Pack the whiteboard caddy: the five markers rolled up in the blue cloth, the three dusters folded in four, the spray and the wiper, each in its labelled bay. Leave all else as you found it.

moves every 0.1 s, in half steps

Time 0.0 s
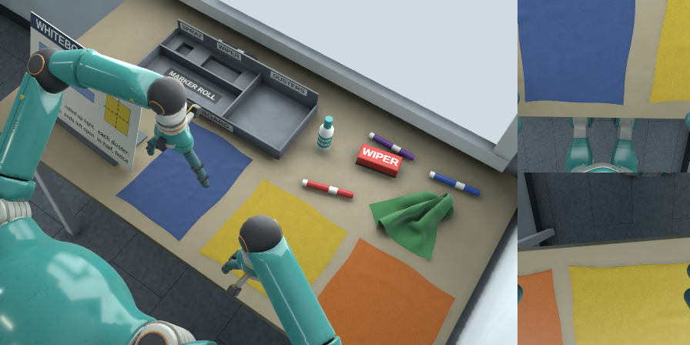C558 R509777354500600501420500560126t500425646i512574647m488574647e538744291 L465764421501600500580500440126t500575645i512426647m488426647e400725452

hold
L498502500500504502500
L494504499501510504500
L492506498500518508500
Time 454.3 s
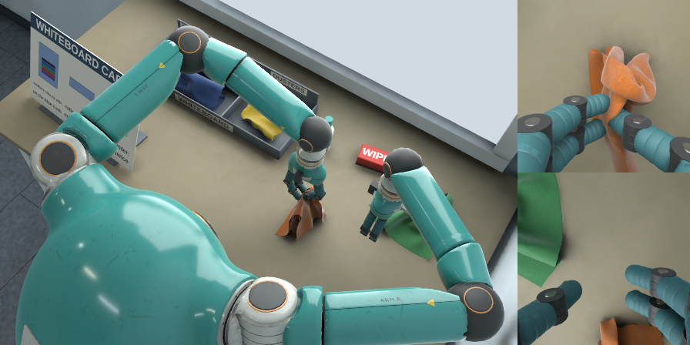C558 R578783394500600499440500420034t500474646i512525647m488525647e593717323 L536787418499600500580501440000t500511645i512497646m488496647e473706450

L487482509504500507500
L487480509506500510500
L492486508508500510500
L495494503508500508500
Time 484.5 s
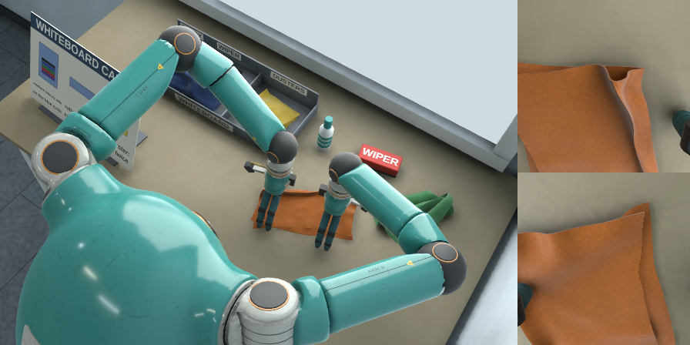C558 R557811412501600502464502407126t500432644i512577641m488577641e589734348 L522811427500600502536498593126t500563645i512417638m488416638e467712456

R499500496500506500500t500501500i500482507m500482506 Li500520508m500519508
R501500496500506500500t500506501i500487504m500488504 L502498500500504500500i500519507m500521508
R501500496500504500500t500507502 L503500503500506500500i500511503
R499500496500504500500t500505501 L503502505500506500500i500508502
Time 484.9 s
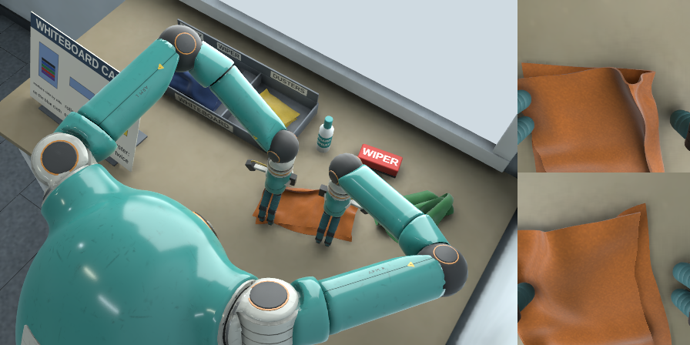C558 R557811411501600502460502408109t500436645i512562646m488562646e589734347 L523811427501600502540498592109t500563645i512436646m488436646e468712456

R499502496500506500500t500504501m500498501 L501502502500506500500i500506502m500504501
R499502496500506500500m500498500 L501502502i500505502m500504501
R499502494500506500500t500502500 L503502505502504499500
R499502494 L503504505502506499500i500504501
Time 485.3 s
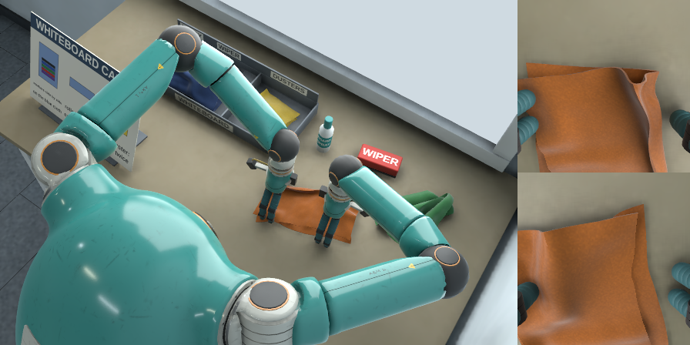C558 R557811410501600502456502410105t500439646i512561646m488560647e590734346 L523811428501600502543498590106t500562645i512438647m488439647e468712456

R499502496500504500500 L501504504502506500500
R499502496500506500500 L501504502500506500500
R499502496500506500500 L503504503500506498500
R499502496500506500500m500501500 L503504505502506499500
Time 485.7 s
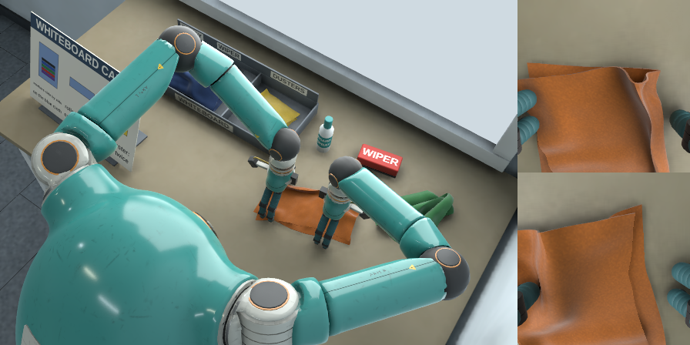C558 R557811409501600502453502412104t500439646i512561646m488560647e590734345 L524811428501600502547498588106t500562645i512439647m488439647e468712456

R499502496500506500500t500499499
R501502496500506500500 L501504502502504500500
R501502496t500499500m500502500 L503504503500506500500
R499500494500504500500 L503504503500506498500
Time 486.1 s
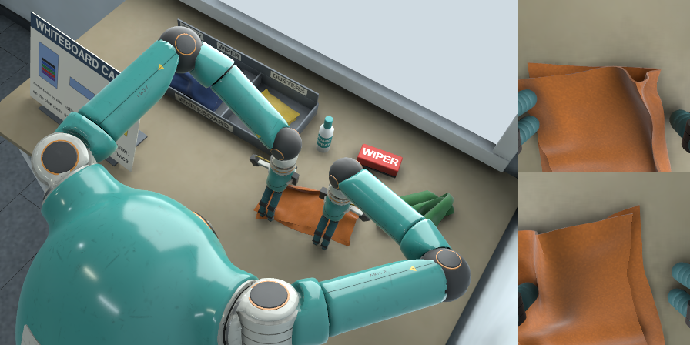C558 R557811408501600502450502414106t500438645i512561646m488560647e590734345 L524811428500600501550499586106t500562645i512439647m488439647e468713456

R499500494500506498500 L503502505502506499500
R499500496500506498500 L503502505502506499500
R499502496500506500500 L503504503502506499500i500503500
R501502496500506500500 L501504502500506498500
